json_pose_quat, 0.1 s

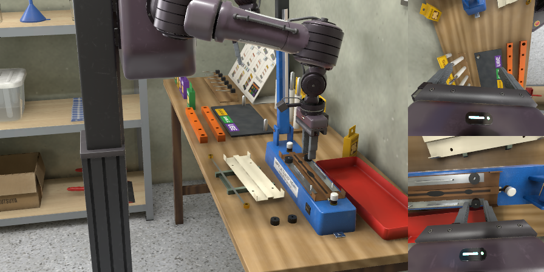R 462 -50 90, 0 0 -100, -3 100 0, 33. L 412 304 281, 19 -11 -98, -94 27 -22, 110. Base. Camera -105 -1372 726, 18 91 -38, 98 -20 -1
{"right": {"position": [0.462, -0.050, 0.090], "rotation": [0.000, -0.013, 1.000, 0.001], "gripper": 0.033}, "left": {"position": [0.412, 0.304, 0.281], "rotation": [0.044, -0.597, 0.794, -0.102], "gripper": 0.110}, "base": [0.000, 0.000, 0.000]}

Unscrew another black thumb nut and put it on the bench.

{"right": {"position": [0.462, -0.050, 0.083], "rotation": [0.001, -0.013, 1.000, 0.002]}, "left": {"position": [0.411, 0.304, 0.281]}}
